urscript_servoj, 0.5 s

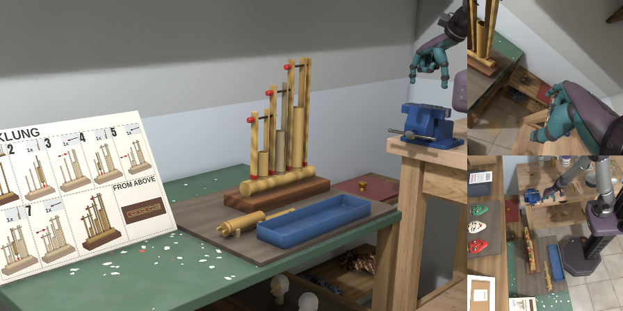R joints 20 25 -20 126 -84 -29 56, 429 -186 315, 1 -2 -100, 100 0 1, 57, tips 15 -2 124, 16 95 125, 6 44 75, -10 40 66, -22 39 60. Torso joints 889. Camera -512 1214 537, 76 -60 -26, -61 -79 1
servoj([0.3460, 0.4402, -0.3519, 2.1918, -1.4729, -0.4980, 0.9773])
rq_move(104)
set_thumb([0.015, -0.002, 0.124])
set_index([0.016, 0.095, 0.125])
set_middle([0.006, 0.044, 0.075])
set_ring([-0.010, 0.040, 0.066])
set_little([-0.022, 0.039, 0.060])
set_torso([0.889])

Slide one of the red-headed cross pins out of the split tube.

servoj([-0.2322, 0.3539, -0.4737, 2.3223, -0.6395, -0.2307, 0.4292])
rq_move(192)
set_thumb([0.016, 0.021, 0.106])
set_index([0.017, 0.070, 0.107])
set_middle([0.006, 0.043, 0.075])
set_little([-0.021, 0.039, 0.060])
